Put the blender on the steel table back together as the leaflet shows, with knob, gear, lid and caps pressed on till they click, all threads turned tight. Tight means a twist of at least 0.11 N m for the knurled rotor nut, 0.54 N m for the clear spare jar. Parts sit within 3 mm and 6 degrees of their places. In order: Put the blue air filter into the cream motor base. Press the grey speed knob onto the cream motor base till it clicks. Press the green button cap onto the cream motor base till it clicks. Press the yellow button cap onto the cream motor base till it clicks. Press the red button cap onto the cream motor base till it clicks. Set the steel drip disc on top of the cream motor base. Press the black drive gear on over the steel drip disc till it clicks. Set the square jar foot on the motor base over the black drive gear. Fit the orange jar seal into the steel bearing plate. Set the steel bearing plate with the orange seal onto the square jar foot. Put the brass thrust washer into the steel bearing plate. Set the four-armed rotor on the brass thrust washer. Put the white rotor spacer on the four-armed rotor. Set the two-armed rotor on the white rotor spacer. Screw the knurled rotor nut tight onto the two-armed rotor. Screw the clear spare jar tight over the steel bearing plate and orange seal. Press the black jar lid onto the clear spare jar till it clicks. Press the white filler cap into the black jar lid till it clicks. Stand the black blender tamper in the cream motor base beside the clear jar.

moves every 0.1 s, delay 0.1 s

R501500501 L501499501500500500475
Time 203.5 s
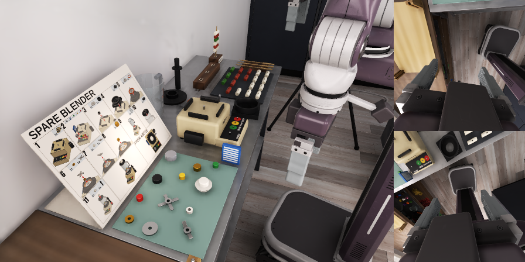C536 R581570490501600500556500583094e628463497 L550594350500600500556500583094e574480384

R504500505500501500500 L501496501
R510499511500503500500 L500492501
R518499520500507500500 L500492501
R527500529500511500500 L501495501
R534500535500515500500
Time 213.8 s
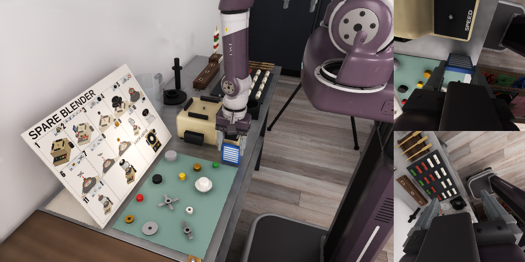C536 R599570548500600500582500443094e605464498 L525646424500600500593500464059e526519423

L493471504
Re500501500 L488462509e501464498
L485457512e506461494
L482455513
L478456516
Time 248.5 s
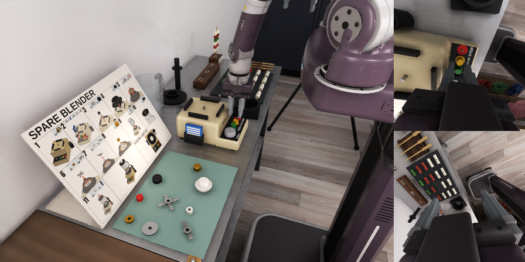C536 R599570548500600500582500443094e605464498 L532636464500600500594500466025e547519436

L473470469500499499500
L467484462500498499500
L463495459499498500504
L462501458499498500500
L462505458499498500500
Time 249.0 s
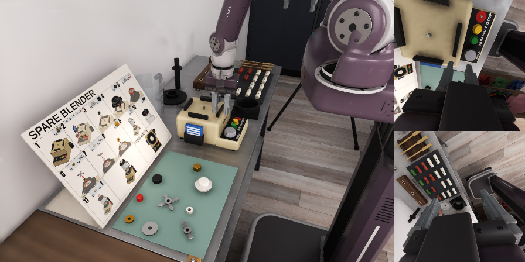C536 R599570548500600500582500443094e605464498 L516626447501600500595500468029e538506424

L462510459499497501500
L463514459
L463516459500498501500
Re500499500 L463516459e477520474
L463517459
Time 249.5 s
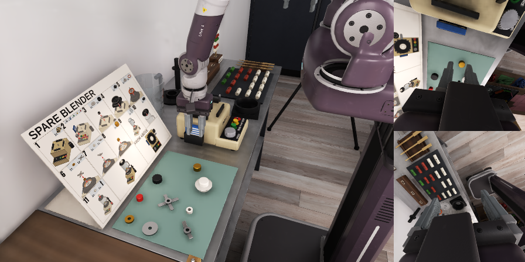C536 R599570548500600500582500443094e605464499 L495632425501600501596500472029e524512411

L463517459
L463516459
L464516459
L464517459499502501500
L464517460499503501500
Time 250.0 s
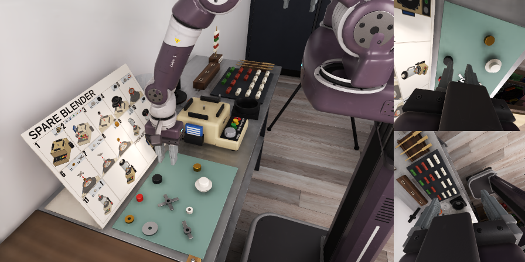C536 R599570548500600500582500443094e605463499 L475641403501600501596499471029e512523396

L465515462500503501500
L468514465500503501500
L476511473500503501500
L485507482
L493503491499501501500
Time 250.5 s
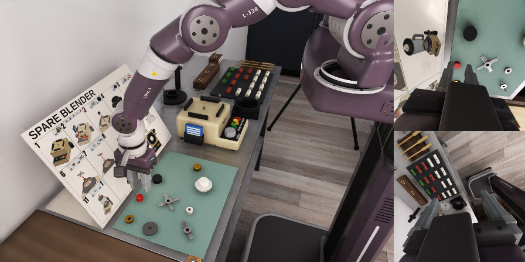C536 R598570548500600500582500443094e605463499 L459648386501600501594500466029e504537384

hold
hold
hold
hold
hold
L501508499
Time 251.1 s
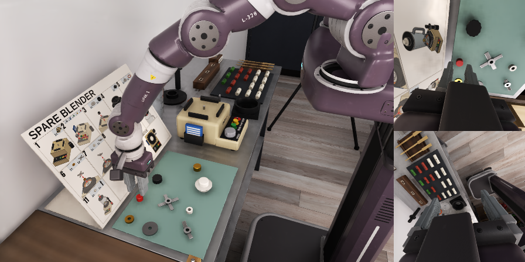C536 R599570548500600500582500443094e605463499 L458649385500600500594500466029e503539383

L501516499
L501518500
L501515500
L501509500
hold
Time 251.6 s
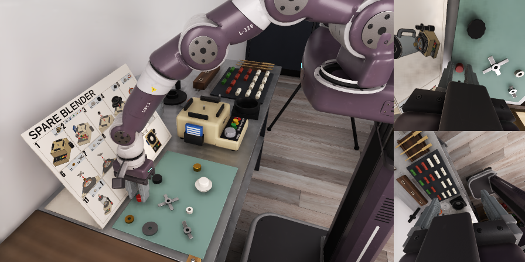C536 R598570548500600500582500443094e605463499 L458656385500600500594500466029e503546383

L501499499
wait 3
L501499500
hold
hold
L501499500500500500472
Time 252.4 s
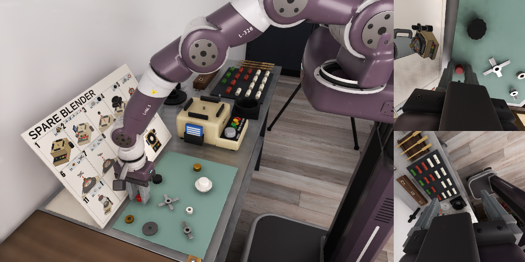C536 R599570548500600500582500443094e605463499 L458657385500600500594500466029e503547383

hold
hold
hold
L501498500
L503491501
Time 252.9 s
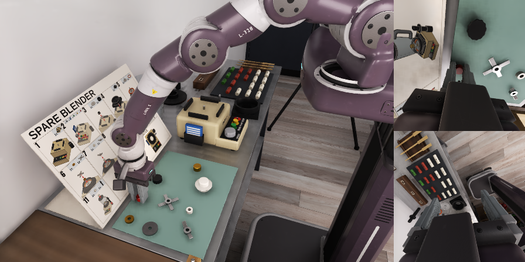C536 R599570548500600500582500443094e605463499 L458657385500600500594500466018e503547383

L506483505500499500500
L516479517500498500500
L527479529500497500500
L534479537500497500500
L537480539500498499500
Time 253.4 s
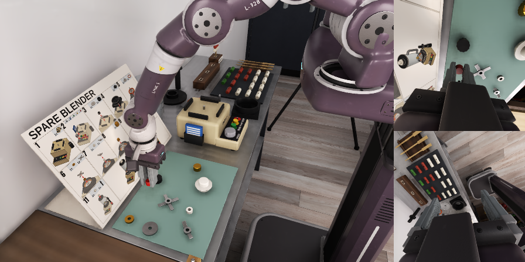C536 R599570548500600500582500443094e605463499 L466648394499600499595501469018e506535388

L537480539501498499500
L537480540
L537480540
L537481540
L536481539e525481525
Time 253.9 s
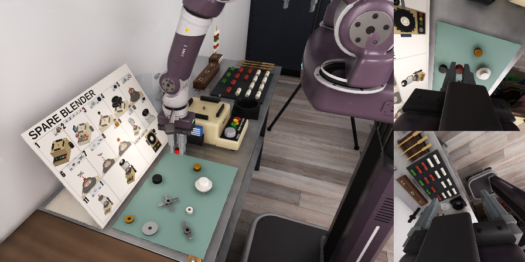C536 R599570548500600500582500443094e605463499 L486637416499600500596501471018e516519403

L537480539500501499500e528483524
Re500501499 L537480540500502499500
L537481540501502499500
L537485540501502499500
L537488541501502499500
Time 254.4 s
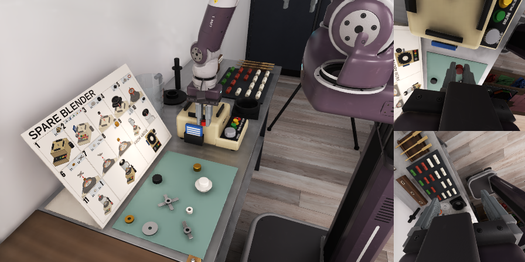C536 R599570548500600500582500443094e605464498 L504628436499600500595501469018e531510416

L538493542500502499500
L539498542500502499500
L539502542
L537505541501501499500
L532517534
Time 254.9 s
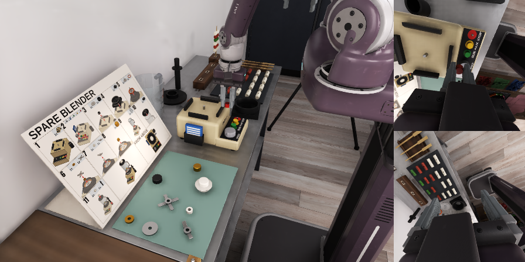C536 R599570548500600500582500443094e605464498 L524625459499600499594500466018e544509429

L525527527
L515527517
L508520508
L503510503
hold
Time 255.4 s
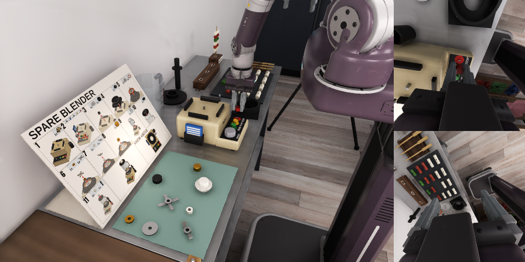C536 R599570548500600500582500443094e605464498 L536637472500600499594500465018e550520439

hold
hold
L500505499
L500511499
L501513500
L501511499
